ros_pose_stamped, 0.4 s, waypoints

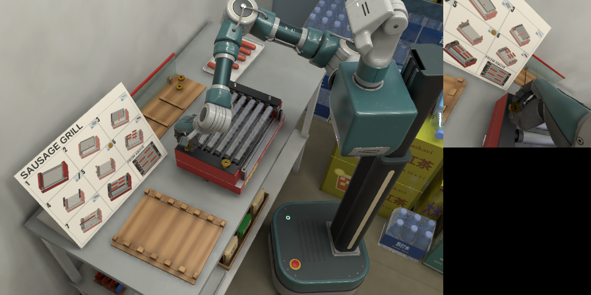R 542 -20 131, 0 0 -100, 71 -70 0, 19, tips 15 29 124, 22 63 126, 4 63 125, -13 57 122, -27 59 109. Base. Camera 479 815 1196, -3 -61 -79, -100 4 1
pose: {position: {x: 0.5424, y: -0.0199, z: 0.1307}, orientation: {x: -0.923, y: -0.385, z: -0.002, w: 0.002}}
gripper: {position: 0.0193}
thumb: {thumb_x: 0.0147, thumb_y: 0.0289, thumb_z: 0.1239}
index: {index_x: 0.0217, index_y: 0.0633, index_z: 0.1256}
middle: {middle_x: 0.0038, middle_y: 0.0631, middle_z: 0.1253}
ring: {ring_x: -0.0126, ring_y: 0.0571, ring_z: 0.1220}
little: {little_x: -0.0274, little_y: 0.0593, little_z: 0.1090}
base: {forward: 0.0000, left: 0.0000, turn_left: 0.000}

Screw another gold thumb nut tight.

pose: {position: {x: 0.5416, y: -0.0204, z: 0.1313}, orientation: {x: -0.998, y: 0.068, z: -0.001, w: 0.002}}
gripper: {position: 0.0048}
thumb: {thumb_x: 0.0170, thumb_y: 0.0476, thumb_z: 0.1179}
index: {index_x: 0.0205, index_y: 0.0511, index_z: 0.1217}
middle: {middle_x: 0.0042, middle_y: 0.0571, middle_z: 0.1231}
ring: {ring_x: -0.0126, ring_y: 0.0570, ring_z: 0.1221}
little: {little_x: -0.0270, little_y: 0.0589, little_z: 0.1089}
base: {forward: 0.0000, left: 0.0001, turn_left: 0.000}
